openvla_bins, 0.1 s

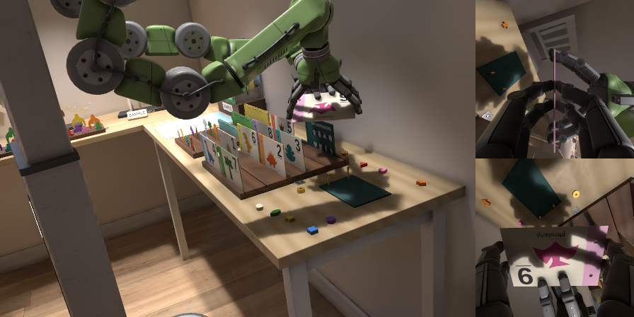R 208 -121 1041, 23 71 67, -96 5 28, 126, tips 18 -83 142, 18 81 143, -18 81 142, -18 -83 142. L 217 -157 1070, 18 64 -74, -24 -71 -67, 0, tips 18 5 146, 18 -7 146, -18 -6 146, -18 6 146. Base. Camera 454, -16 -93 -34

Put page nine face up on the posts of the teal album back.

128 128 128 128 128 128 255 128 132 130 128 123 130 128 124 130 128 133 130 128 128 128 128 128 128 0 128 132 130 128 122 132 128 122 131 128 133 131 128 128 128
